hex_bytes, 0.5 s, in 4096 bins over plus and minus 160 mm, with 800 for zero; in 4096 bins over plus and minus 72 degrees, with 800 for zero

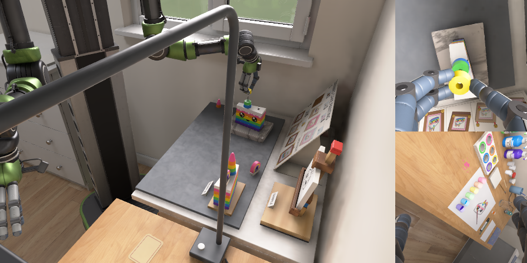R -402 539 390, 20 76 -62, 42 -64 -64, 126, tips 0 -75 146, 12 74 147, -12 74 147. L 230 611 1160, -2 100 -1, 72 2 70, 18, tips 0 18 145, 12 -17 146, -12 -17 146. Base. Camera 835, 0 59 81, 100 0 0

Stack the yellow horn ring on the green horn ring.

8008008008008008000008008008008008008008008008007F480285C800800800FAC80081D80C8007F48008007E8807800800800
